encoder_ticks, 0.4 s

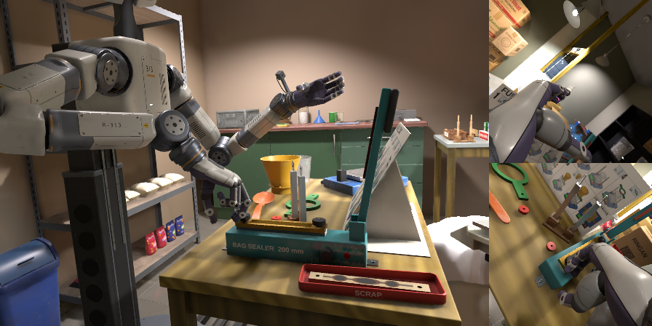R joints -14 72 -12 135 37 -53 37, 388 -283 87, 0 0 -100, 95 30 0, 31, tips 15 21 124, 23 67 124, 5 69 124, -10 40 66, -21 39 60. L joints 27 19 -16 105 79 -29 44, 606 50 381, 11 -99 12, -96 -14 -22, 96, tips 15 12 123, 21 -106 124, 4 -106 125, -13 -107 122, -28 -104 102. Torso joints 693. Base. Camera 573 -984 317, -19 97 -16, 98 18 -6
1885,2866,1908,3587,2467,1442,2468,31,15,21,124,23,67,124,5,69,124,-10,40,66,-21,39,60,2354,2268,1861,3245,2945,1724,2546,96,15,12,123,21,-106,124,4,-106,125,-13,-107,122,-28,-104,102,693,0,0,2048

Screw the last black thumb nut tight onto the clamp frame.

2003,2768,1825,3581,2451,1351,2436,37,15,21,124,24,72,125,7,76,126,-10,40,66,-21,39,60,2357,2265,1859,3239,2944,1724,2545,96,15,12,123,21,-106,124,4,-106,125,-13,-107,122,-28,-104,102,693,0,0,2048
